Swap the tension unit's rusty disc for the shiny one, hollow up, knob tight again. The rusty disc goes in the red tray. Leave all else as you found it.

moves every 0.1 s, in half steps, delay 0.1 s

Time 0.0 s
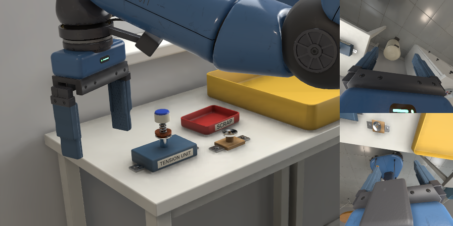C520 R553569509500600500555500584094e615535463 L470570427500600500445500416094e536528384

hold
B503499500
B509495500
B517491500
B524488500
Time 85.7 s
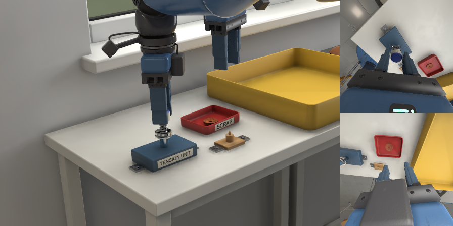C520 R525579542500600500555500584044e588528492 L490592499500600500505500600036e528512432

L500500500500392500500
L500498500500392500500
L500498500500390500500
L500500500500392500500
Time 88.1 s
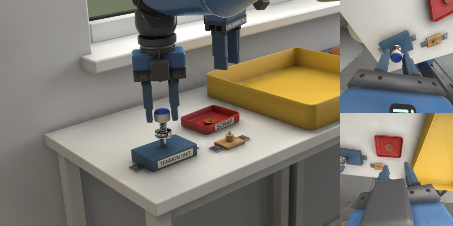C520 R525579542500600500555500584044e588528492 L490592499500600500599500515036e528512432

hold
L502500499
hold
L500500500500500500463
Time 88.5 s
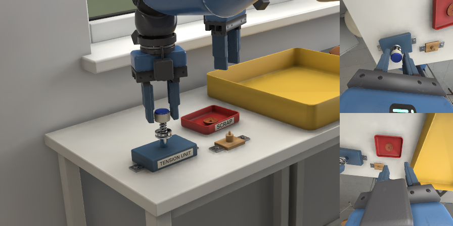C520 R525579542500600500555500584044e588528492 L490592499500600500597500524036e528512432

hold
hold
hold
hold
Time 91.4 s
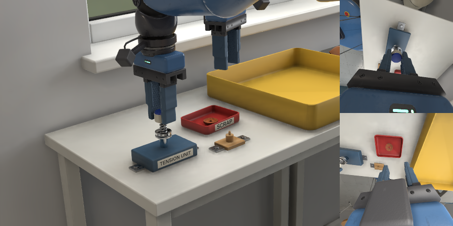C520 R525579542500600500555500584044e588528492 L490592499500600500442500582028e528512432

L500500500500608500500
L500500500500608500500
L502500499500610500500
L502500499500608500500
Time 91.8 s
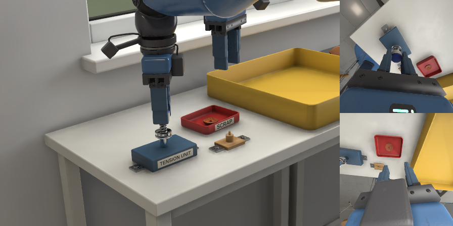C520 R525579542500600500555500584044e588528492 L490592499500600500521500598028e528512432

L502500499500584500500
L502500499500540500500
hold
hold
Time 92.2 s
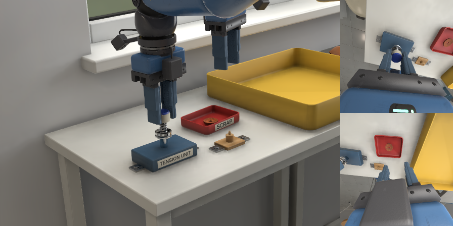C520 R525579542500600500555500584044e588528492 L490592499500600500571500570028e528512432

L502500499500500500510
L502500499500500500509
hold
hold
L498498501498494501500
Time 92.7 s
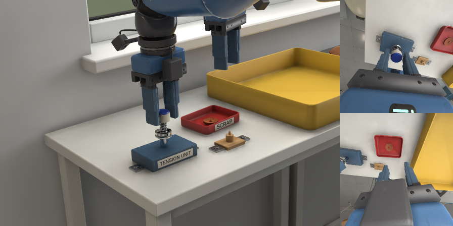C520 R525579542500600500555500584044e588528492 L491592499500600500572500570038e528512432

L498498501500458500500
L500498500500422500500
L500500500500406500500
L500500500500402500500
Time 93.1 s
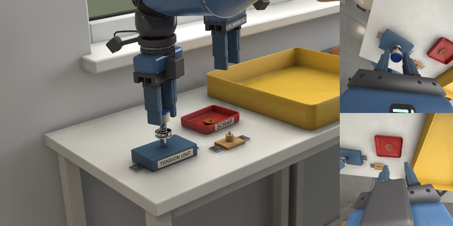C520 R525579542500600500555500584044e588528492 L490592499500600500548500588037e528512432

L502498499500402500500
L502498499500402500500
L500500500500402500500
L500500500500402500500
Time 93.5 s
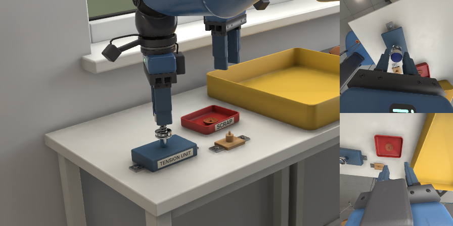C520 R525579542500600500555500584044e588528492 L491592499500600500475500597037e528512432

L500500500500402500500
L500500500500402500500
L500498500500402500500
L500498500500402500500
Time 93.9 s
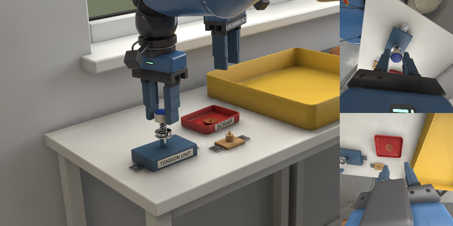C520 R525579542500600500555500584044e588528492 L490592499500600500422500562037e528512432

L502500499500402500500
L500500500500410500500
L500500500500444500500
L500498500500480500500
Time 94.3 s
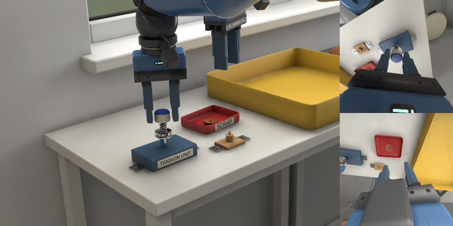C520 R525579542500600500555500584044e588528492 L491592499500600500401500486037e528512432

hold
hold
L500500500500500500463
hold
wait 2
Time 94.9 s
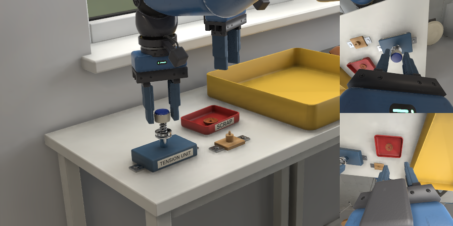C520 R525579542500600500555500584044e588528492 L490592499500600500403500477037e528512432

hold
hold
L502500499500508500500
L502500499500542500500
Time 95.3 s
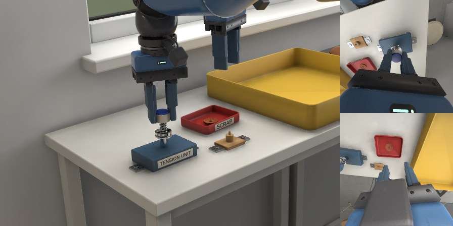C520 R525579542500600500555500584044e588528492 L490592499500600500403500477027e528512432

L502500499500578500500
L502500499500594500500
L502500499500598500500
L502500499500600500500
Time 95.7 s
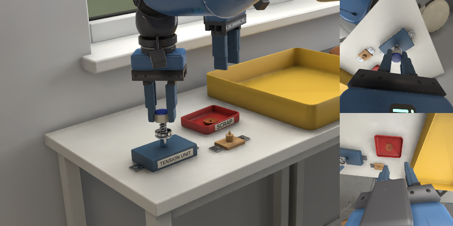C520 R525579542500600500555500584044e588528492 L490592499499600500401499516027e528512432

L502500499500598500500
L500500500500598500500
L500500500500596500500
L500500500500584500500
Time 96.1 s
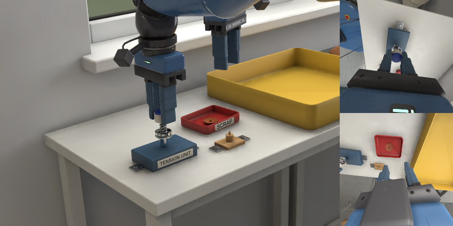C520 R525579542500600500555500584044e588528492 L491592499500600500447500585027e528512432

L500500500500572500500
L500500500500568500500
L500500500498566501500
L500500500500566500500
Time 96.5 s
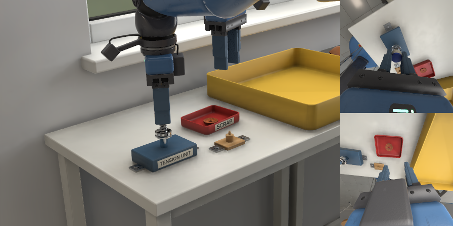C520 R525579542500600500555500584044e588528492 L491592499500600500502500600027e528512432

L500500500500564500500
L500500500500542500500
hold
hold
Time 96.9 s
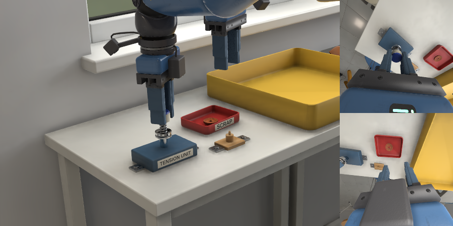C520 R525579542500600500555500584044e588528492 L491592499500600500541500591027e528512432

L500500500500504500533
hold
hold
hold
hold
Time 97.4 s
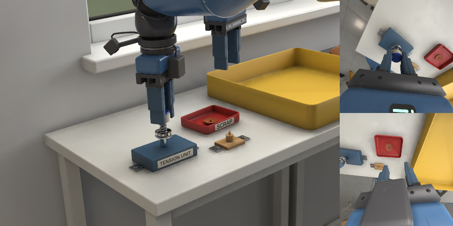C520 R525579542500600500555500584044e588528492 L491592499500600500542500591029e528512432

hold
hold
hold
L500496500
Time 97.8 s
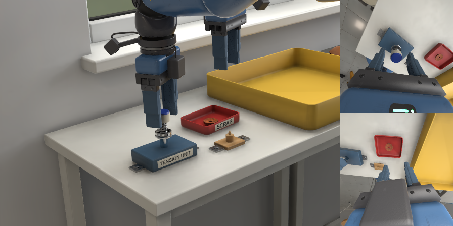C520 R525579542500600500555500584044e588528492 L490592499500600500543500590060e528512432

L500482500
L500466497
L500452490
L501446479
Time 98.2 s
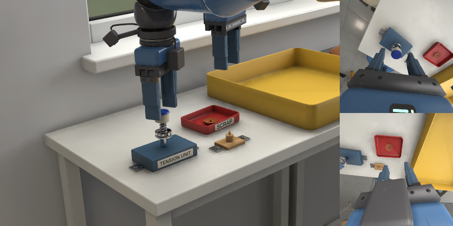C520 R525579542500600500555500584044e588528492 L490587499500600500543500590060e529513431

L502450456
L500462434
L500472427
L499478433
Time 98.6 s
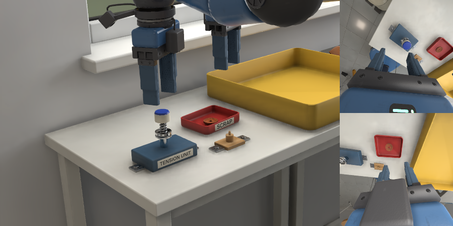C520 R525579542500600500555500584044e588528492 L490577488500600501543499590060e532520422

L500486450
L500490467
L501496484
L501500494
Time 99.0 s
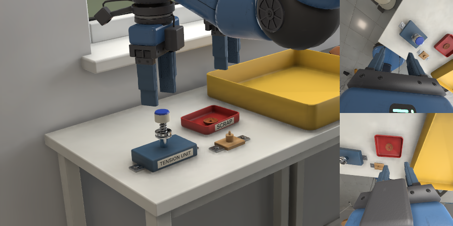C520 R525579542500600500555500584044e588528492 L490574479500600501543499590060e535525413

hold
hold
hold
hold
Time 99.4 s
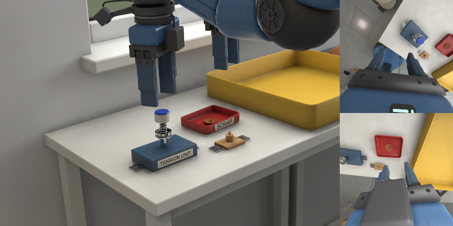C520 R525579542500600500555500584044e588528492 L490574479500600500543500590060e535526413

hold
hold
hold
hold
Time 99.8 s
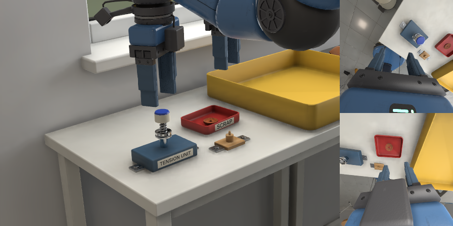C520 R525579542500600500555500584044e588528492 L490574479500600500543500590060e535526413

done
